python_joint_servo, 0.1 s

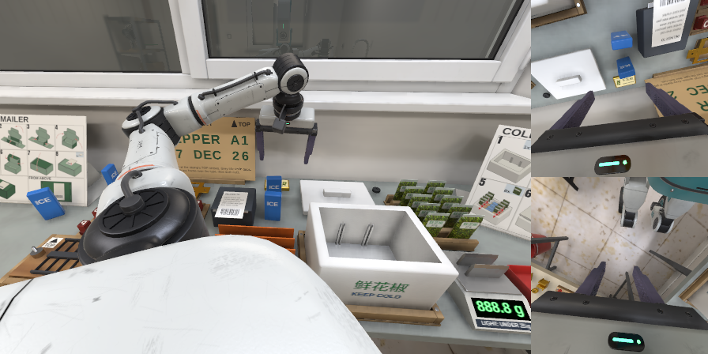R joints 114 48 -90 128 -67 94 -100, 322 -170 182, 0 0 -100, 0 100 0, 64. L joints 96 98 -76 109 73 -103 68, 345 605 182, 15 35 -93, -89 45 3, 121. Torso joints 257. Base. Head 70 33. Camera 100 84 486, 28 79 -55, 94 -34 0
right.servo_j([1.991, 0.846, -1.578, 2.227, -1.163, 1.644, -1.747])
right.gripper.move(0.064)
left.servo_j([1.669, 1.715, -1.328, 1.895, 1.282, -1.795, 1.183])
left.gripper.move(0.121)
torso.move(0.257)
base.move(0.000, 0.000, 0.000)
head.move(1.228, 0.581)

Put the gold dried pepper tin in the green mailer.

right.servo_j([1.992, 0.846, -1.578, 2.225, -1.162, 1.645, -1.747])
left.servo_j([1.625, 1.735, -1.390, 1.811, 1.215, -1.664, 1.202])
head.move(1.227, 0.581)
